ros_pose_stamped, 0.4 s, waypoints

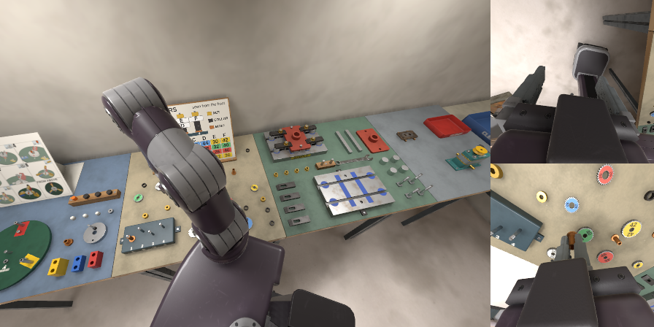R 317 -330 116, 0 -1 -100, -20 -98 1, 12. L 357 283 237, 0 0 -100, 0 -100 0, 94. Base. Head -72 54. Camera -36 -70 827, 18 -55 -81, -95 -30 0
right_pose: {position: {x: 0.3173, y: -0.3299, z: 0.1159}, orientation: {x: 0.995, y: -0.098, z: -0.001, w: 0.007}}
right_gripper: {position: 0.0119}
left_pose: {position: {x: 0.3569, y: 0.2832, z: 0.2367}, orientation: {x: -1.000, y: 0.000, z: 0.001, w: 0.001}}
left_gripper: {position: 0.0940}
base: {forward: 0.0000, left: 0.0000, turn_left: 0.000}
head: {pan: -1.263, tilt: 0.950}

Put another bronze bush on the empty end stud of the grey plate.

right_pose: {position: {x: 0.3550, y: -0.2028, z: 0.1098}, orientation: {x: 0.995, y: -0.098, z: 0.001, w: 0.001}}
right_gripper: {position: 0.0000}
left_pose: {position: {x: 0.3566, y: 0.2839, z: 0.2366}, orientation: {x: -1.000, y: 0.000, z: 0.001, w: 0.000}}
base: {forward: 0.0001, left: 0.0000, turn_left: 0.000}
